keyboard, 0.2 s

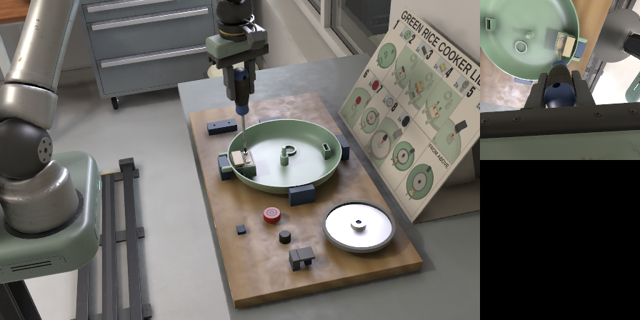R -40 558 975, -1 100 1, -86 -1 -50, 33. Camera 778, -4 60 80, 100 7 0

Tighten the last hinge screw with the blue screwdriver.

> e25 x32
